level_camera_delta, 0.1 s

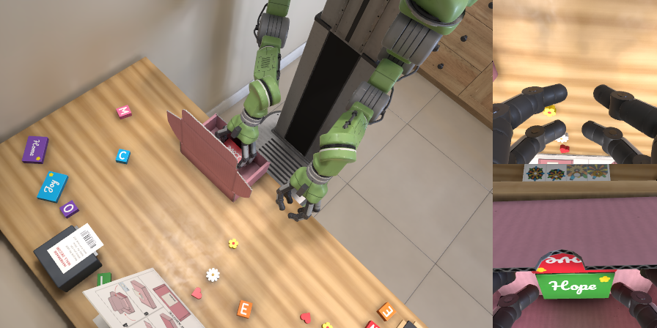R 90 1104 585, -29 92 -28, 72 1 -70, 82, tips 19 -50 146, 18 48 147, -18 42 147, -18 -43 146. L 249 1001 380, -22 95 -22, 72 1 -70, 22, tips 18 23 145, 18 -15 144, -18 -16 145, -18 15 144. Base. Camera 1140, 11 89 45, 99 -13 0

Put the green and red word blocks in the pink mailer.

R497511499499500500499m500500500r500500500 L500500501499500499496t500497500i500498501m500499501r500501501 B500500500
